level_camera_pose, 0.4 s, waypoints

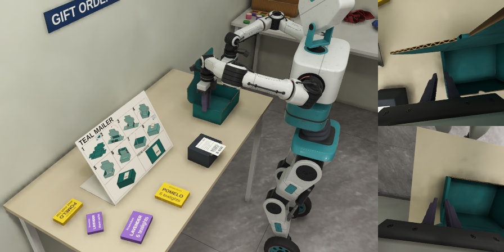R 212 1042 1719, -4 100 0, -47 -2 -88, 23. L 89 1042 1487, 0 100 2, 47 -1 88, 24. Base. Camera 1135, 0 62 79, 100 0 0
R553761680496600500453498412023 L522761622500600502547499588024 B500500500

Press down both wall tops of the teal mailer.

R559751681497600501454500411051 L527752613500600500547500588064
